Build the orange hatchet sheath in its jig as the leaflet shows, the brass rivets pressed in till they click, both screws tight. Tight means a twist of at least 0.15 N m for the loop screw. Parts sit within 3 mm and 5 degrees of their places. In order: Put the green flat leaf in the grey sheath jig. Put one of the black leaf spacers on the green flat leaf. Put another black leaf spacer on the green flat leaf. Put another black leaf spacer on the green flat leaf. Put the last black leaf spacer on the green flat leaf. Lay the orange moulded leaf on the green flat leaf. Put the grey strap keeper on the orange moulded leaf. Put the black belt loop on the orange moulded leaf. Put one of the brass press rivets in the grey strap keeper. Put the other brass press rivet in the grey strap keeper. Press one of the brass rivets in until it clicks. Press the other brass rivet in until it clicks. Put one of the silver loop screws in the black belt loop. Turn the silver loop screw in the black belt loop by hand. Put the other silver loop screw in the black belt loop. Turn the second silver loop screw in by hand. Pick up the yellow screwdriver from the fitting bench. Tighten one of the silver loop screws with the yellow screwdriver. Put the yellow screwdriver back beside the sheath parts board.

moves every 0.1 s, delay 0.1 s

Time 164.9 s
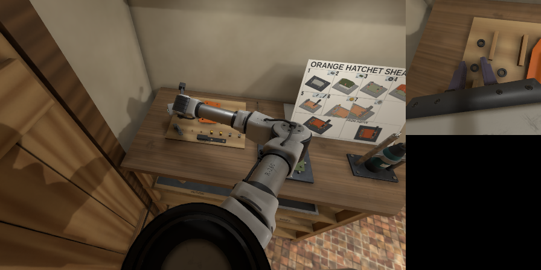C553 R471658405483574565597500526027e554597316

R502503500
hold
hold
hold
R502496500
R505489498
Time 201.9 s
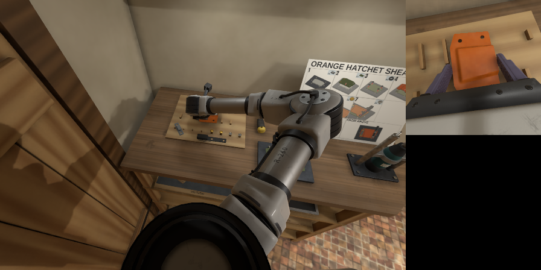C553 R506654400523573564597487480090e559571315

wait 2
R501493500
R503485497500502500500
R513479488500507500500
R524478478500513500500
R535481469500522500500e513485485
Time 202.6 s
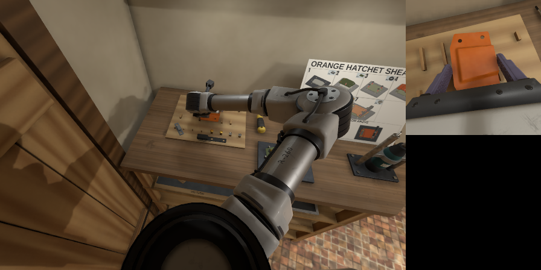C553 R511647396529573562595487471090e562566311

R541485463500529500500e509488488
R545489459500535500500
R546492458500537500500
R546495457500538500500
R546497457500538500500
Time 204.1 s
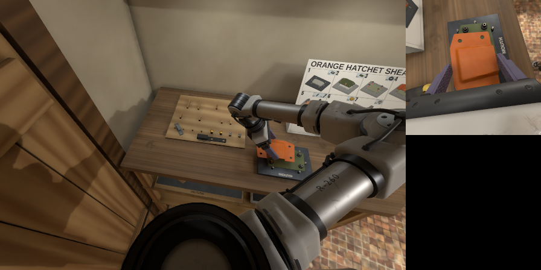C553 R568647343565573481484489402089e577561290

hold
R500500500
R501500500
R506501497499500500500
R512502493
R516502491499499501500
R517502490
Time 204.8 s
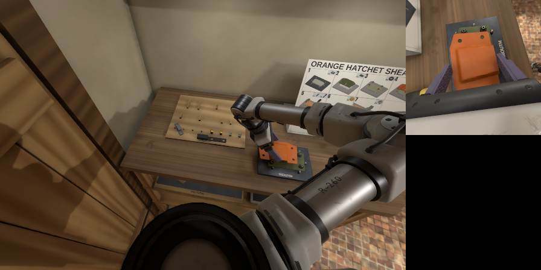C553 R571647341565573480484487402089e579561286

R516503491499499500500
R513505492
R508505496
R503505499
R501504501
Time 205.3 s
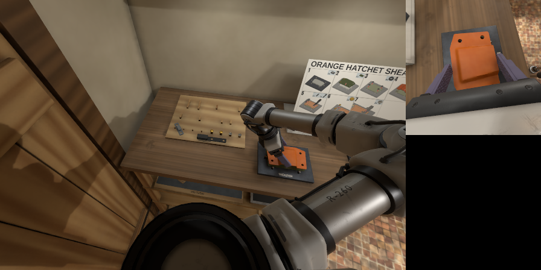C553 R577649338565573480485486402089e581561283

R500503501
hold
R498501500
R498501499
R499501497
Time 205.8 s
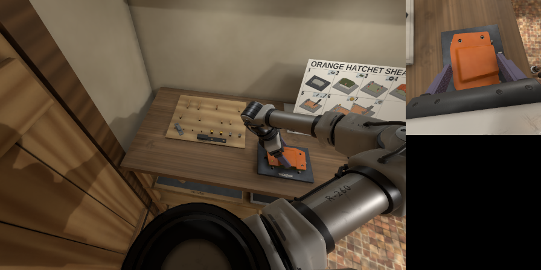C553 R577651338565573480485486402089e580562283

R501501497
R502501498
R502502500
R501502501
R501502501
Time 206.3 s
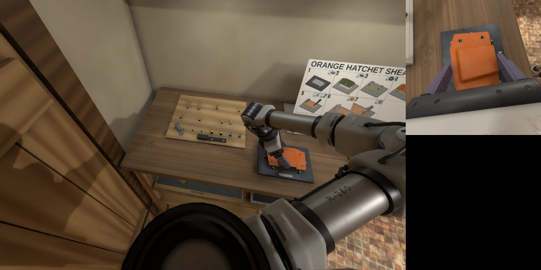C553 R577651338565574480485486402089e581562283

hold
hold
hold
R500501501499500499500
R500500501499500498500
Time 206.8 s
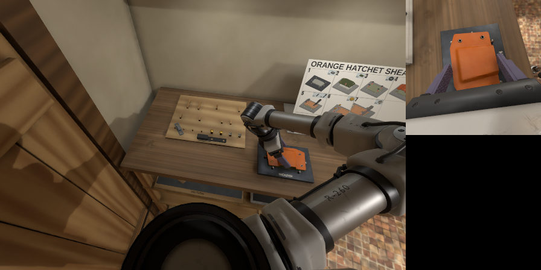C553 R577651339565573479485486402089e580562284

R500500500499500498500
R500500500499500498500
R500500500499500498500
R499500500499500498500
R499500500499501498500
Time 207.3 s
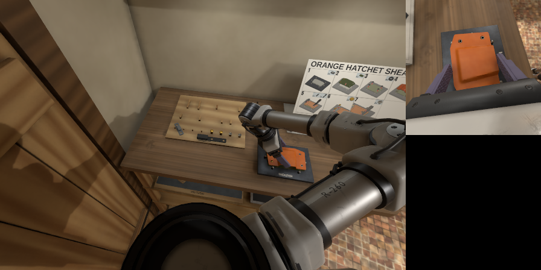C553 R577651339568570478484485402089e579562286

R499500500499501497500
hold
R500500501499500498500
R500500501499500498500
R500501500499500498500
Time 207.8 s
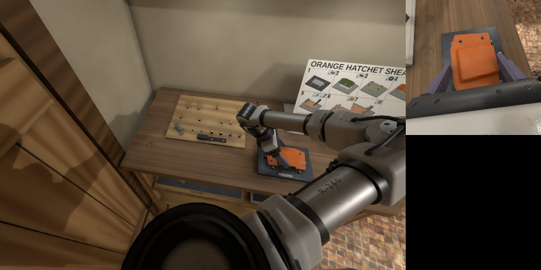C553 R577651339570567477483484403089e578563288

R500502500
R500503501
hold
R499503501
R498504501
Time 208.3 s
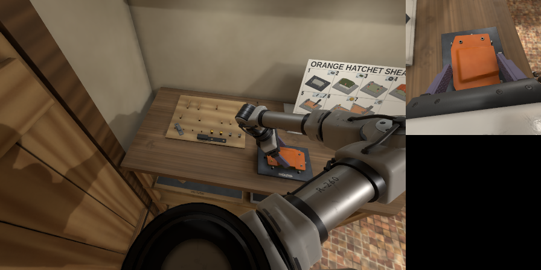C553 R577651339571567477483484403090e578563289

R498504500
R499504499
R500504499
R501505499
R501506501
R501506502
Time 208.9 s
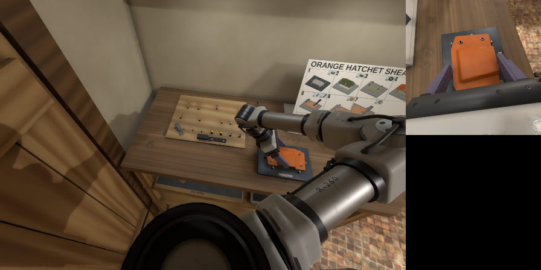C553 R577651339571566477483485403090e578563289

R501507502
R501507502499500501500
hold
R501507502
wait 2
R501507502499500500500
